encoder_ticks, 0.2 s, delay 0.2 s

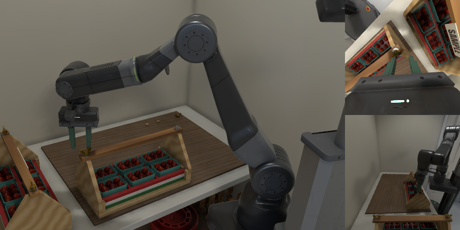R joints -67 40 67 0 73 -98, 339 501 220, 0 0 -100, 25 97 0, 35. Torso joints 455. Base. Camera -676 552 834, 85 -29 -45, -29 -95 5
1282,2502,2810,2049,2878,928,35,455,0,0,2048

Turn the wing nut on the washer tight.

1230,2486,2840,2047,2862,792,36,455,0,0,2048
